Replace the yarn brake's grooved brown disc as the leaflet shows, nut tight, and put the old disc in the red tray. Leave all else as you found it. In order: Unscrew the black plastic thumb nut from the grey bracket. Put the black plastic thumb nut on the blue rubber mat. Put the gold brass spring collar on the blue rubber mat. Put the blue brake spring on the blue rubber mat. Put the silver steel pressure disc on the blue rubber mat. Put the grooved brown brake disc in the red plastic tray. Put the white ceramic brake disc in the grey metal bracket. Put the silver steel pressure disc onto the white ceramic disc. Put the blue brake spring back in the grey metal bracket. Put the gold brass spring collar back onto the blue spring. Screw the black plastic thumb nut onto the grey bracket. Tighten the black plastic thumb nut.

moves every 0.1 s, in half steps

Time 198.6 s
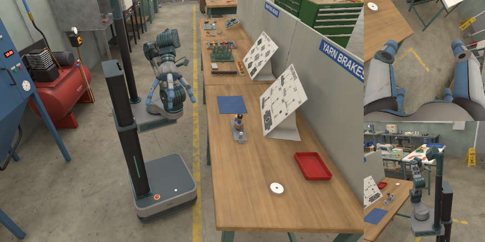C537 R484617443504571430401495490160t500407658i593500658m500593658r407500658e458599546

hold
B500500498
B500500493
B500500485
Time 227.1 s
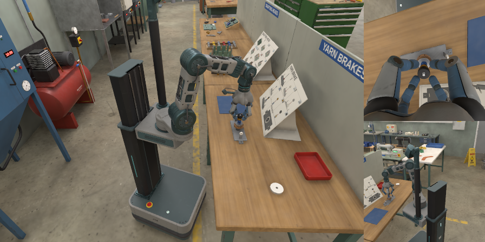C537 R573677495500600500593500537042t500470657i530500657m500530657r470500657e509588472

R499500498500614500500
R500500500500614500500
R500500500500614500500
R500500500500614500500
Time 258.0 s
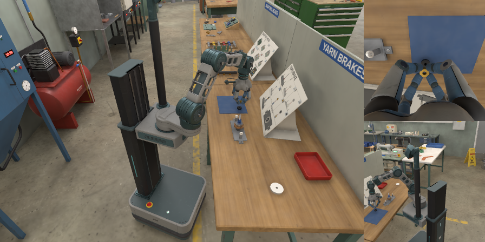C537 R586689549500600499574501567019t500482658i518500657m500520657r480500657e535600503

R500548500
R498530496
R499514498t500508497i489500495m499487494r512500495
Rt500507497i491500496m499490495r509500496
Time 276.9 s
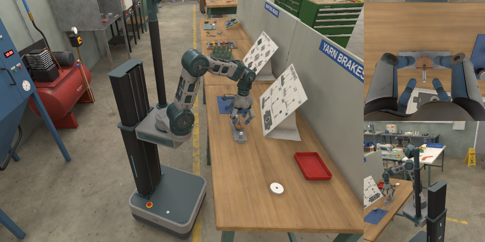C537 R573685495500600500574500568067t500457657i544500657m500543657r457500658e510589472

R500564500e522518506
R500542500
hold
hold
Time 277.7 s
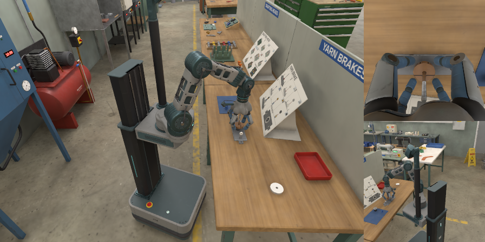C537 R573692495500600500574500568065t500458657i543500657m500542657r458500658e514592473

Rt500504500i496500500m500495500r505500500
Rt500504500i496500500m500495500r505500500
Rt500504500i496500500m500495500r505500500
Rt500504500i496500500m500495500r505500500
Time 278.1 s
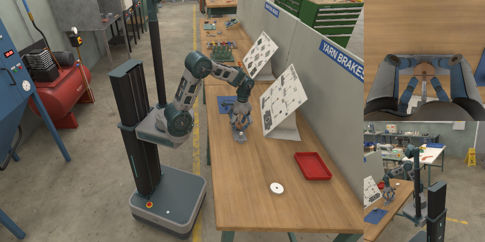C537 R573692495500600500574500568053t500463657i538500657m500536657r464500657e514592473

Rt500504500i496500500m500495500r505500500
Rt500504500i496500500m500495500r505500500
Rt500499500i496500500m500500499r500500499
Ri496500500m500500499r500500499
Rt500503499i496500499m500494498r507500498
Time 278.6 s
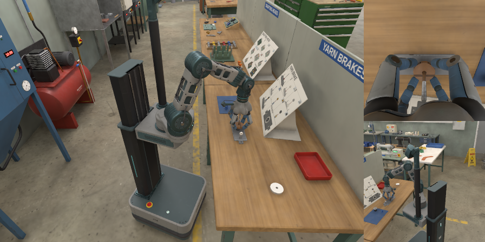C537 R573692495500600500574500568051t500464657i534500657m500534657r465500657e514592473

Rt500508497i490500496m500487496r513500496
R499498498t500512496i485500494m500482494r518500494
R499482498
R500462500
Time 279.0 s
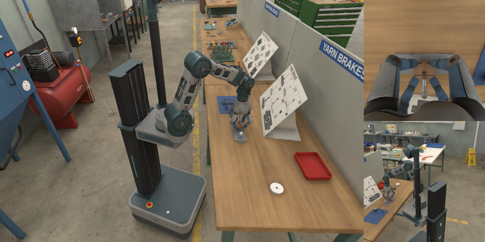C537 R573690495500600500574500568047t500467656i533500657m500532657r467500657e513592473

R500440500t500509497
R500428500
R500422500
R502422499
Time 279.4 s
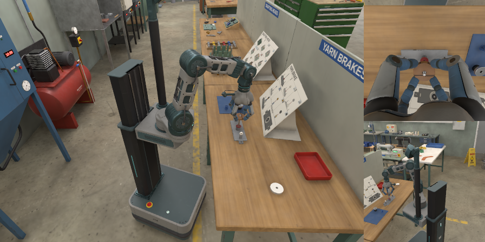C537 R573675495500600500574500568047t500466656i533500657m500532657r467500657e508589471

R516434480498502496500
R534450457497504488500
R553472436495506483500
R565490423493506477500
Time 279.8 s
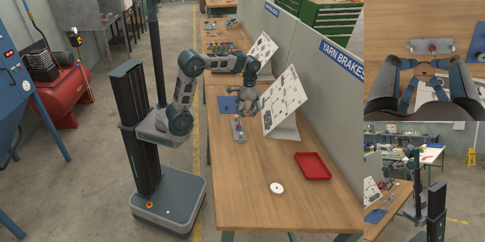C537 R581666485509600498576495565047t500466656i533500657m500532657r467500657e506588469

R573502415492506475500
R573504411492508475500
R572508413493508477500
R575512414493508477500
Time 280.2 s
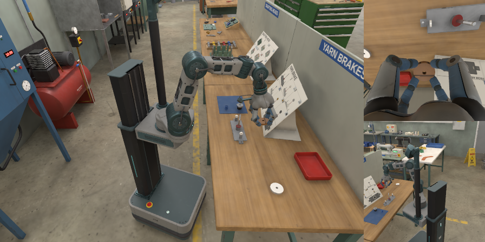C537 R597667467525597492577485562047t500466656i533500657m500532657r467500657e510589467

R575516416492508482500
R576522418490510487500
R578528422491510493500
R579534425492510497500
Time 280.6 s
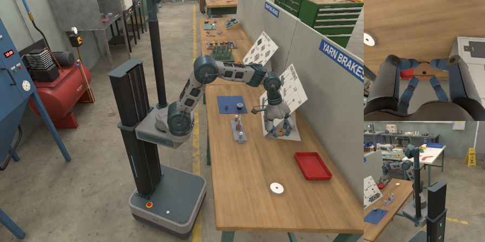C537 R613671450530594485580483557047t500466656i533500657m500532657r467500657e521594465

R579536425493510499500e581548486
R578538428493508499500
R573538432493506499500
R574536439495504498500
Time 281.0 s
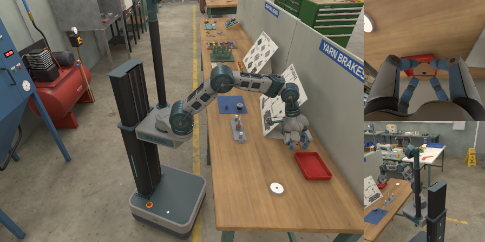C537 R628679435529594480583486554047t500466656i533500657m500532657r467500657e538604462

R571534442
R567534443
R554528453
R539520468
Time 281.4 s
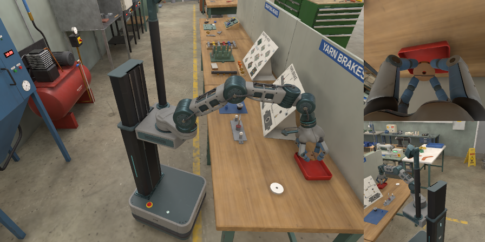C537 R641685425529593479583486553047t500466656i533500657m500532657r467500657e552615459

R521510483
hold
R502502499
hold
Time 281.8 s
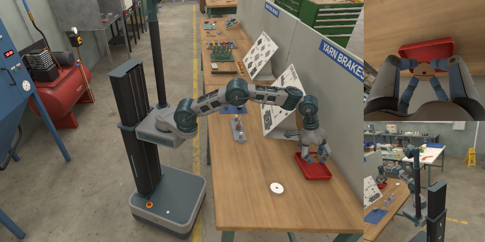C537 R643686423530593479583486554047t500466656i533500657m500532657r467500657e555618458

hold
R503514501500502500500t500509498i487500496m501484494r517500494
R504530500m501484494
R503542501m501484494
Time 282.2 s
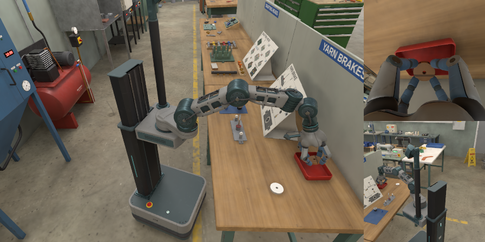C537 R643690423529593479584486553047t500466657i533500657m500532657r467500657e556619458

R500540500t500509497m501484494
R498530501m501484494
R501518502i486501495m502484494
R501508502m502484494
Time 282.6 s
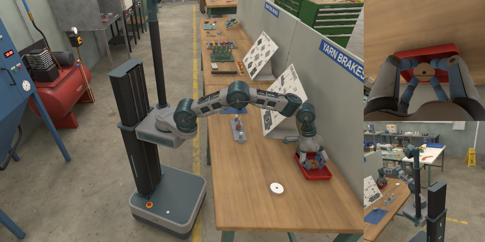C537 R643696424530593478584486553047t500466657i533500657m500532657r467500657e556621457

Rm502483494
Rm502483494
Rm502483494
Rm502484494
Rt500505499i493500498m501492497r509500497
Rt500499500i500500499m500500499r501500500
Rt500498500i502500500m500502500r498500500
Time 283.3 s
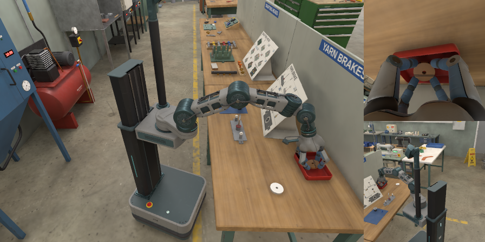C537 R643696423530593479584486553049t500465657i534500657m500534657r466500658e556621457

Rt500496500i504500500m500504500r496500500
Rt500490500i510500500m500511500r489500500
Ri510500500
Rt500494500i507500500
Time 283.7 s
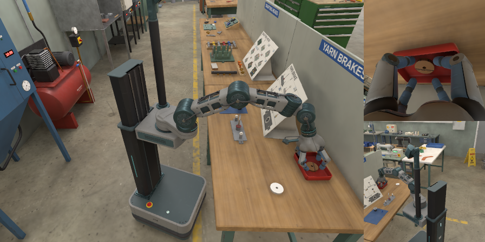C537 R643696424530593478584486553067t500456657i543500657m500543657r457500658e556621457

Rm500503500r497500500
R500490500t500499500
R500468500
R489444494
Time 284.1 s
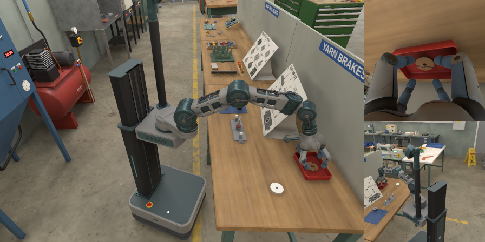C537 R643691424530593479584486553070t500455657i544500657m500544657r455500658e556620458

R467428484
R444422469498496501500e447454481
R427426461498490501500
R416440455496482502500
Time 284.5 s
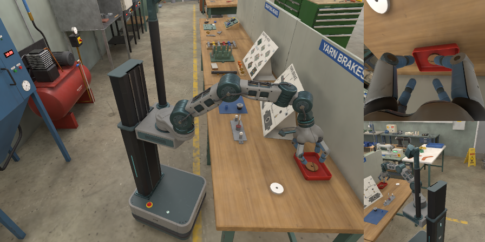C537 R631676417531593478581486557070t500455657i545500657m500544657r455500658e545611455

R412454450494474502500
R409470445494476507500
R406488442498486510500
R412508446507494517500
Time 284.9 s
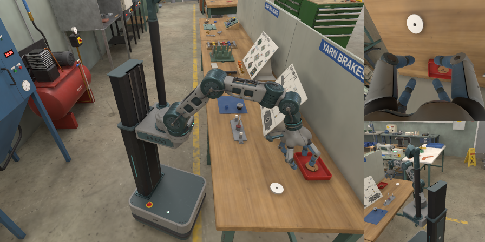C537 R612671406529593480573492568070t500455657i545500657m500544657r455500658e529602449

R425522451515498526500
R436534455522500532500
R442542461523500534500
R448554465521502530500
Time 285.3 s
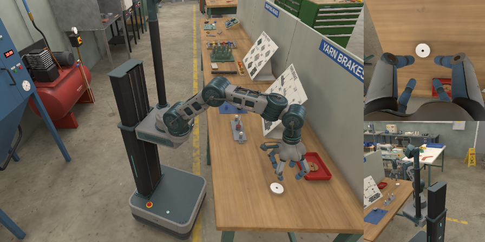C537 R598679397509599494573498568070t500455657i545500657m500544657r455500658e530606440

R463572474516502522500
R480576484510500513500
R491560493
R497536499
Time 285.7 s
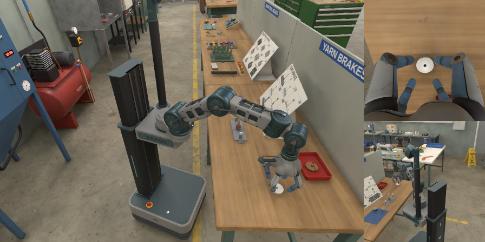C537 R593692395500600501574500568070t500455657i545500657m500544657r455500658e535614434

R498516501
hold
hold
hold
R501516502t500502500i498500500m500498500r504500499
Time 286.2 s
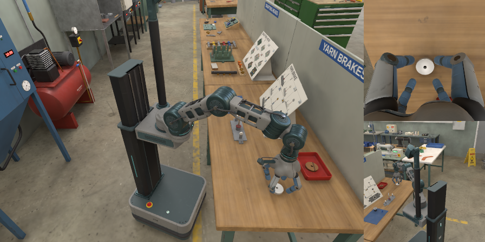C537 R593693395500600500574500567070t500455657i545500657m500544657r455500658e534614434

R502532506t500505499i492500499m500492499r509500498
R502536504t500502500i498500500m500498500r504500499
R501528502t500506499i492500498m500492498r508500498
R500514500t500499501i502500501m500503501r496500501
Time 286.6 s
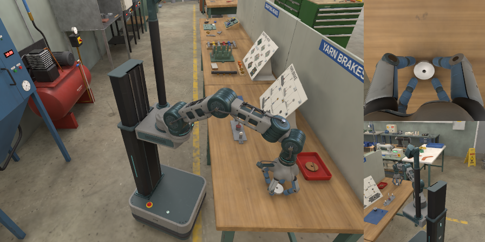C537 R594700395500600500574500567062t500459657i540500657m500540657r461500656e535616434

R500504500m500503501r496500501
hold
hold
Rt500505500i495500500m500495500r504500500
Rm500495500
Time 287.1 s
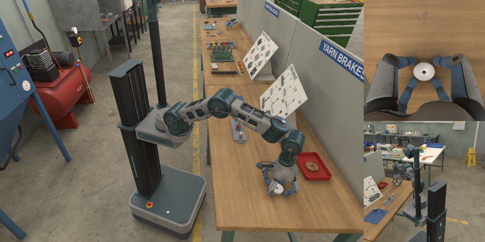C537 R594700395500600500574500567064t500459658i541500658m500542658r458500657e535616434

Rt500506500m500495500r505500500
Rt500506500i495500500m500495500r504500500
Rt500506500i495500500m500495500r504500500
Rt500506500i495500500m500495500r504500500
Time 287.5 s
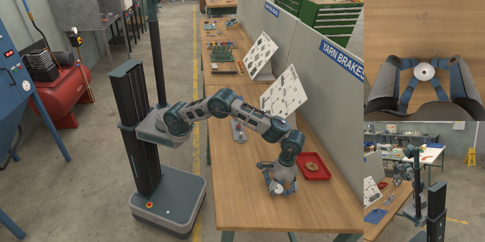C537 R594700395500600500574500567050t500466658i534500658m500536658r464500657e535616434

Rt500501500i495500500m500500499r505500500
Rt500504498i496500498m500495498r504500498
Rt500507497i490500496m500489496r510500497
Rt500511495i485500493m500483494r515500494
R500496500t500511496i485500494e497506497
R500480500
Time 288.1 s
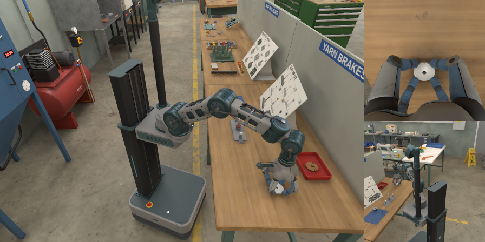C537 R594700395500600500574500567047t500468657i532500657m500534657r466500657e535616433

R499460503
R495438515496500495500
R492428534492500490500
R486428560488500481500
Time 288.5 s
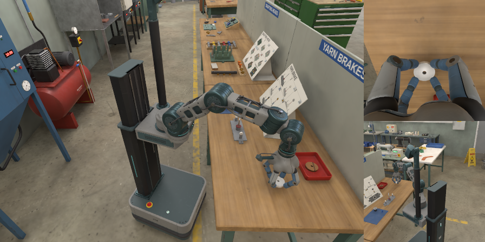C537 R593689398504600497574499567047t500468657i532500657m500534657r466500657e530609437

R482438581484500477500
R477446594483500475500
R475450600485500476500
R475456600490500480500
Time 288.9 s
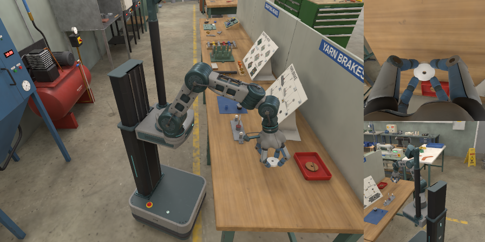C537 R589677417522596485573494568047t500468657i532500657m500534657r466500657e511594451

R477462601494500485500
R481470604499498492500
R479476604505498496500
R479478604508498499500
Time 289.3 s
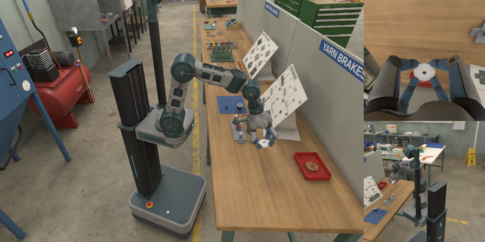C537 R585670438530594483572489568047t500468657i532500657m500534657r466500657e497588460

R477480605509498501500
R480480606507498501500
R480480606507498501500
R480480606509498501500
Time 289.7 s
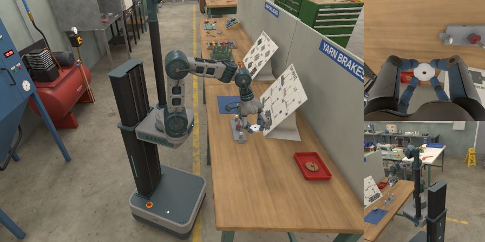C537 R580666460531594488571485568047t500468657i532500657m500534657r466500657e491587463

R479482604510498502500
R480484606510500509500
R481488604509500516500
R485494589508498525500
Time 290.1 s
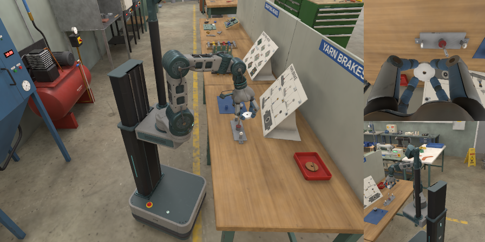C537 R576663482527596494572484568047t500468657i532500657m500534657r466500657e491586465

R491504571510498533500
R496516552508500536500
R498526538508500534500
R499532522505500522500
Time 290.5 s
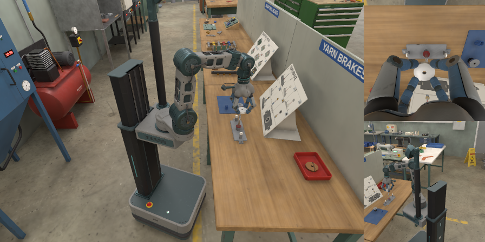C537 R573665494504600499574497567047t500468657i532500657m500534657r466500657e504587471

R499534507502500510500
R498522501t500509497i486501495m500484494r515501494
R500508500
hold
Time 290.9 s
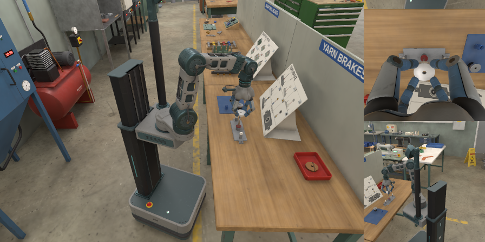C537 R573670495500600500574500567047t500468657i532500657m500534657r466500657e507588472

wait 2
R499502498
R497504499
R497508499
R500508500
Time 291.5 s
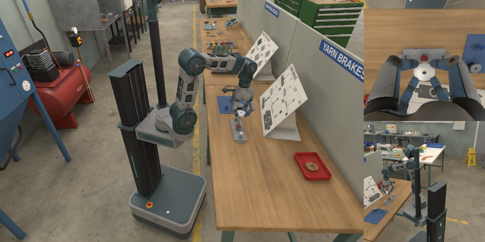C537 R573671495500600500574500567047t500468657i532500657m500534657r466500657e507588472

R500510500i486501495r515501495
R500508500
Ri486501495r515501495
Ri486501495r515501495
